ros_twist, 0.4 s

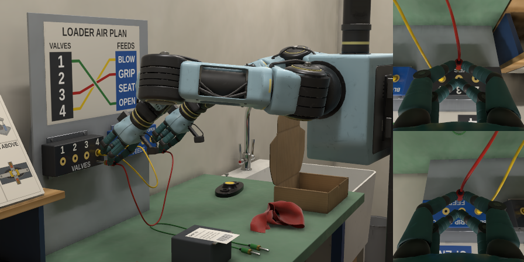R 647 -34 1154, 70 5 -71, -8 100 -1, 6, tips 19 -8 130, 19 14 130, -19 5 130, -19 -5 130. L 634 195 1156, 70 7 -71, -10 100 0, 6, tips 18 11 130, 19 -11 130, -19 -6 130, -19 4 130. Base. Camera -412 1306 1444, 56 -81 -15, -82 -57 0

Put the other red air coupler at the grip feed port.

right_twist: {linear: {x: 0.034, y: 0.011, z: 0.003}, angular: {x: 0.00, y: 0.00, z: 0.00}}
right_gripper: {position: 0.000}
right_thumb: {thumb_x: 0.000, thumb_y: 0.000, thumb_z: 0.000}
right_index: {index_x: 0.000, index_y: 0.000, index_z: 0.000}
right_middle: {middle_x: 0.000, middle_y: 0.000, middle_z: 0.000}
right_ring: {ring_x: 0.000, ring_y: 0.000, ring_z: 0.000}
left_twist: {linear: {x: 0.019, y: 0.002, z: 0.000}, angular: {x: 0.00, y: 0.00, z: 0.00}}
left_gripper: {position: 0.000}
left_thumb: {thumb_x: 0.000, thumb_y: 0.019, thumb_z: 0.012}
left_index: {index_x: 0.000, index_y: -0.025, index_z: 0.021}
left_middle: {middle_x: 0.000, middle_y: -0.025, middle_z: 0.022}
left_ring: {ring_x: 0.000, ring_y: 0.023, ring_z: 0.022}
cmd_vel: {linear: {x: 0.000, y: 0.000}, angular: {z: 0.000}}
